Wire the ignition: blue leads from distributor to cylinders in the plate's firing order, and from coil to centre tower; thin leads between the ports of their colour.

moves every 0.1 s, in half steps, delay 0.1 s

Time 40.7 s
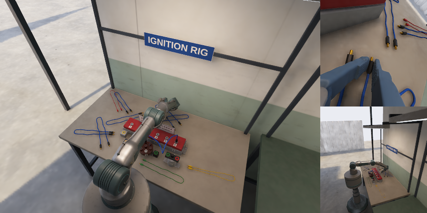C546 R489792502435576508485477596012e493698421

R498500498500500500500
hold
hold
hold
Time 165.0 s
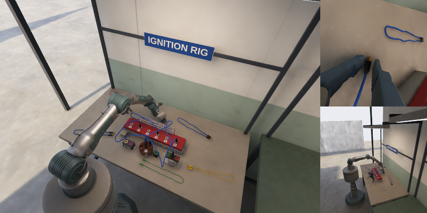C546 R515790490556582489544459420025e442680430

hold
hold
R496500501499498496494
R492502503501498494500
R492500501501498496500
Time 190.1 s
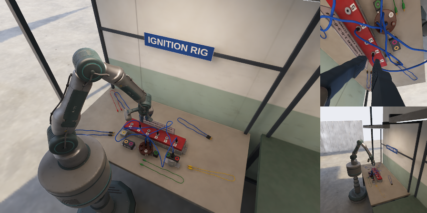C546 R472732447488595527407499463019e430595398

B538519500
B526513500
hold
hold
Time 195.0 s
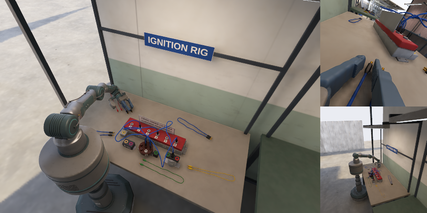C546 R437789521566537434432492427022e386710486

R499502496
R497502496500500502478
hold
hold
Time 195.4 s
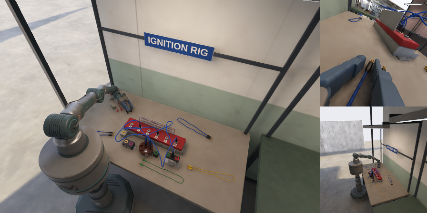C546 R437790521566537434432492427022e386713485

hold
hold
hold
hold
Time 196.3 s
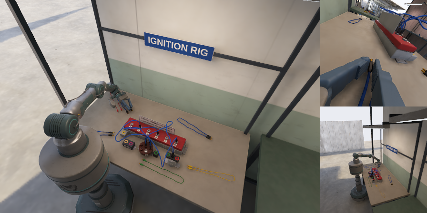C546 R438784521565538434432491427012e387705487

R534398486507510519500
R542396484510512523500
R544394484511514525500
R544396484511512525500
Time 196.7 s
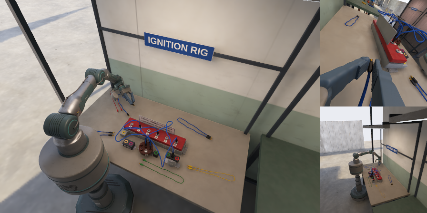C546 R445764518554551433429485431012e394675489

R544396484512512524500
R544396484514512524500
R542394486516512521500
R542396486516512521500
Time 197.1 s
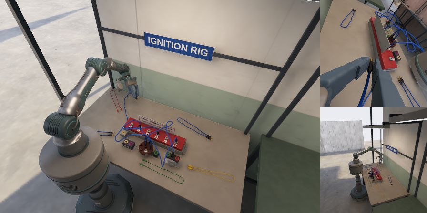C546 R455743515539565435427479435012e404651482

R545400482516512521500
R553404476518512519500
R561416469518512519500
R570428461520514519500
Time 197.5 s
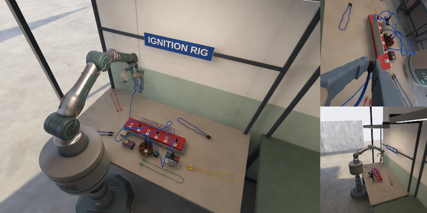C546 R466723511523578441425476438012e413635472

R577436454519514517500
R579438451521512515500
R579438451523512514500
R579438453523512512500
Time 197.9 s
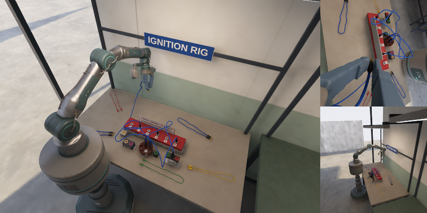C546 R482711502507587452423475442012e423626461

R581438453523514512500
R579438453522514510500
R579438451524514510500
R574446450524514510500
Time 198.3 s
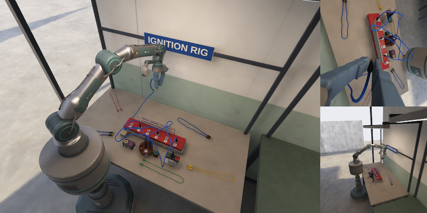C546 R499698493495594467419477445012e434623449

R549482444526518510500
R516524442528520507500
R482558444527518505500
R460576448527518503500
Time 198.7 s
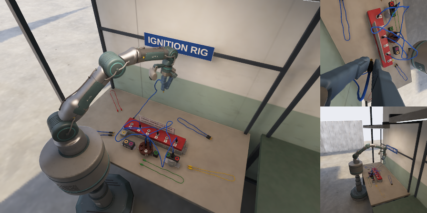C546 R508698482486598486414481452012e441619438

R455584453523518502500
R460578456521516502500
R467564461517514503500
R472550468514512501500
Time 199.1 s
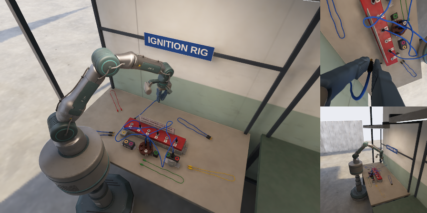C546 R499715473484599504409487460012e437609427

R482526481
hold
hold
hold
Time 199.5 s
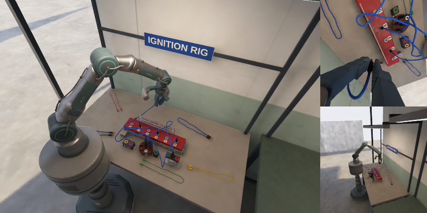C546 R497720470484598509408488463012e437607424

R488506488506500501500
R477518474511498504500
R469540463515498505500
R466560459515498505500
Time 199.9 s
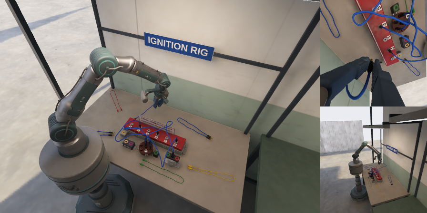C546 R494723467482597514408489461012e437606422

R464578458517500503500
R462584456518502501500
R461584454518504499500
R461582454516506497500
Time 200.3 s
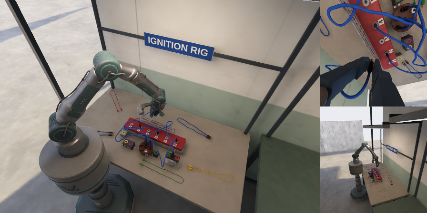C546 R487740458480594526409492460012e441608417

R469574461511508496500
R476566470505508495500
R484556480501506496500
R490544488500504498500
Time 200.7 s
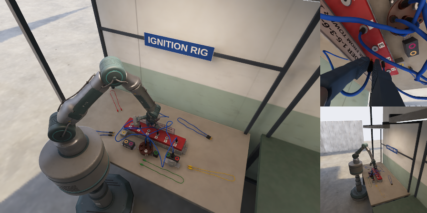C546 R482756451484593533406497465012e447612414

R495524495
hold
hold
R498496498
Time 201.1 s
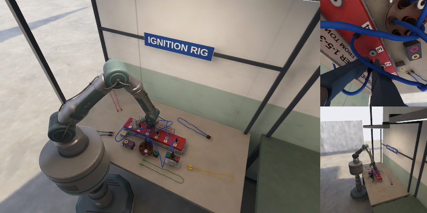C546 R481761451485593533406497466012e450616415

hold
hold
hold
hold
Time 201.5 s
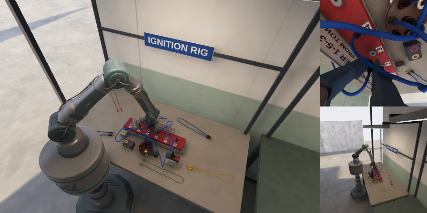C546 R481761451485593533406497466012e450616415

hold
hold
hold
hold
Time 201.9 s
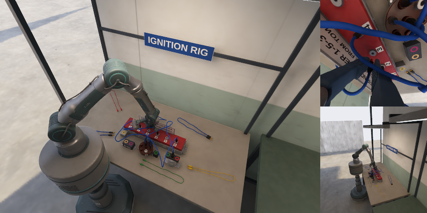C546 R481761451485593533406497466012e450616415

hold
hold
hold
hold
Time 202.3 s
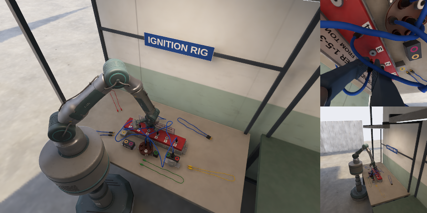C546 R481761451485593533406497466012e450616415

hold
hold
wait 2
R500468502
R505438505
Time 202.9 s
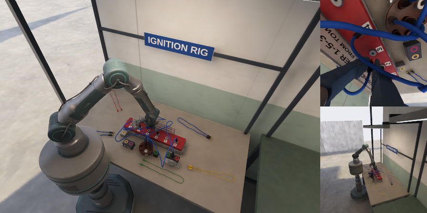C546 R481761451485593533406497466012e450616415

R508408511
R509398517
R518396531500500500500
R525402546500502500500
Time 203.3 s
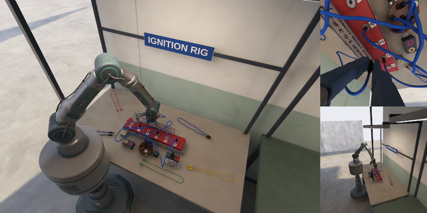C546 R483745453486593533406497466012e441606413

R532414565500506500500
R536424575500508500500
R537428581502508500500
R537428581502508500500
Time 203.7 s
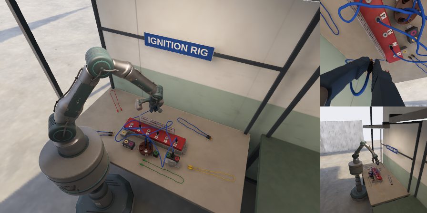C546 R489727465486594533405497470012e435602416

R537430581502510500500
R537430581502510500500
R539430580502508500500
R536432577502508500500
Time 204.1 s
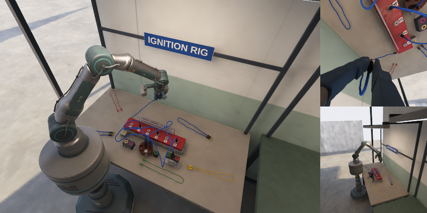C546 R497713483488594533403497476012e434603421

R527444560502512498500
R516464534502514498500
R491502483502512500500
R471538438502510500500
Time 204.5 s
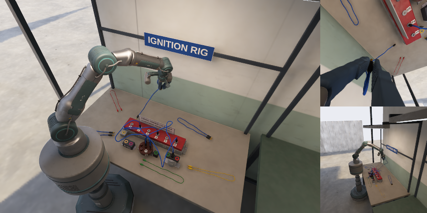C546 R504702495492594534401497484012e434606426

R458560412502510500500
R457560408500508500500
R458560412498508500500
R458562414498508500500
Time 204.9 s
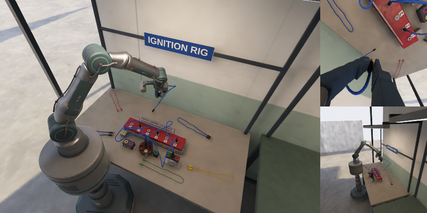C546 R497712481494593536400497491012e431600419

R456562414498508500500
R458562412498508500500
R462568422498508500500
R466580433500508500500
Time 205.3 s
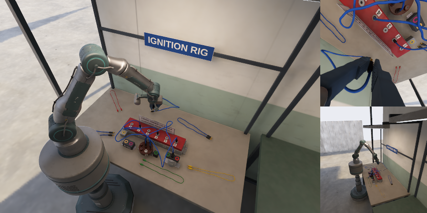C546 R489726463496593536400497497012e430598413

R471594452
R478600465
R482592477
R485580482
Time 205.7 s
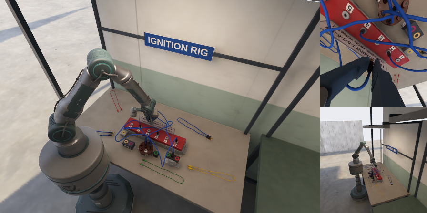C546 R483745453497593536400497500012e438604412

R485564486
R488548488
R492526491
hold
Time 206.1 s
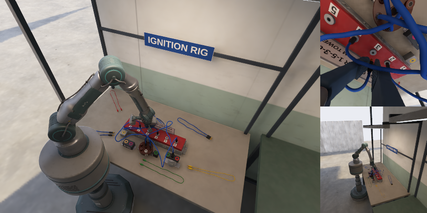C546 R481759450497593536400497500012e447612414

hold
hold
hold
hold
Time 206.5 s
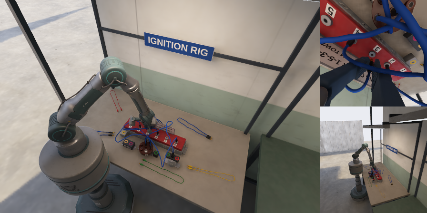C546 R481761450497593536400497500012e447613414

hold
hold
hold
hold
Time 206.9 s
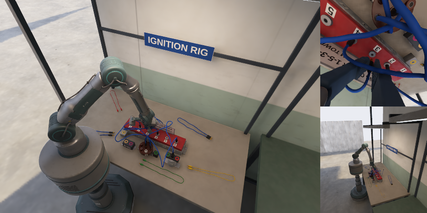C546 R481761450497593536400497500012e447613414

hold
hold
hold
hold
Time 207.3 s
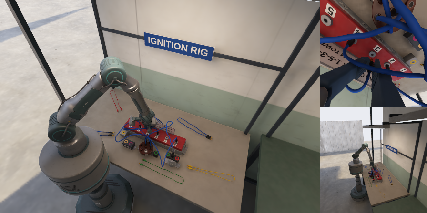C546 R481761450497593536400497500012e447613414

hold
hold
hold
R500500498
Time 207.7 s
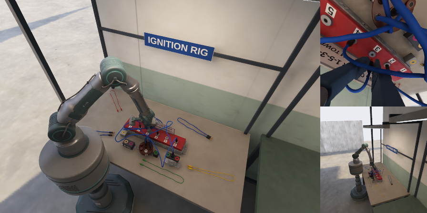C546 R481761450497593536400497500012e447613414

R500514498500502498500
R498528500
R498528500502502500500
R498518498502500500500
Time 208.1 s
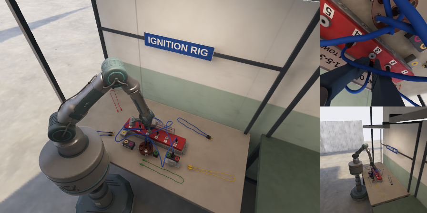C546 R481764450498594535400498501012e449615415

R497508496
R496506499
R496504499
R498502498
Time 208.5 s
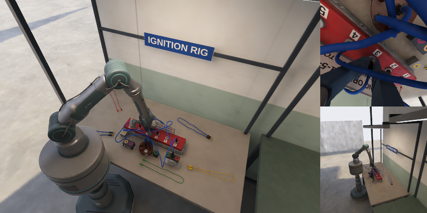C546 R481767450498593536400498501012e451618416

R500502498
hold
R500502498
R500502500
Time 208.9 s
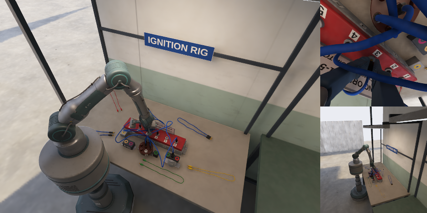C546 R481768450498593536400498501012e452618416

hold
hold
R498500498
hold
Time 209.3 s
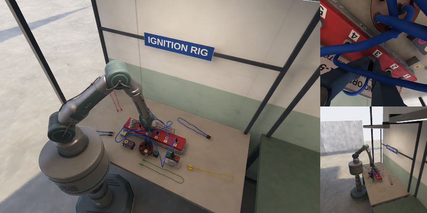C546 R481768450498593536400498501012e452618416

hold
R498506500
R498512500
R498518500
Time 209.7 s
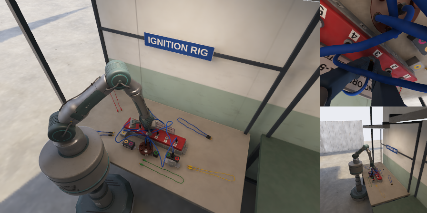C546 R481768450498593536400498501012e452619416

R498520500
R498526502
R498528502
R498526502
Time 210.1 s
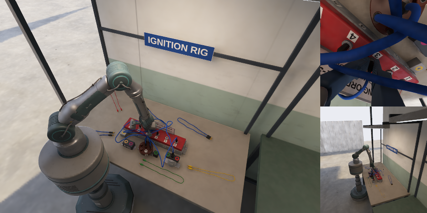C546 R481770450499593537400498501012e453620416

hold
hold
hold
hold
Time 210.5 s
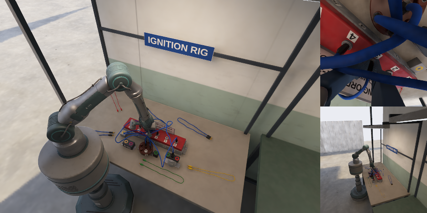C546 R481770450499593538400498501012e454621416

hold
R498524502
R498518500
R498510500
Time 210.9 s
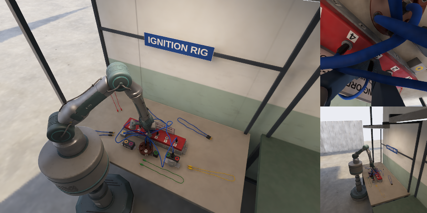C546 R481770450499593538400498501012e454621416

R498502500
R498494498
hold
hold
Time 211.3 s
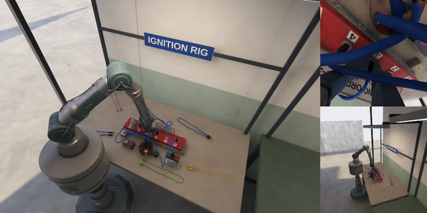C546 R481770450498593536400498501012e453620416

hold
hold
hold
R500496498500500500510
R500496498500500500508
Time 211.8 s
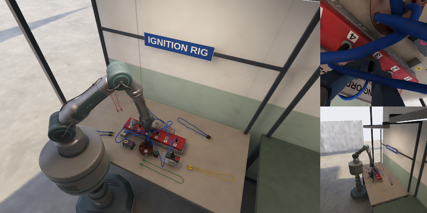C546 R481770450498593536400498501012e453620417

hold
hold
hold
R498490498
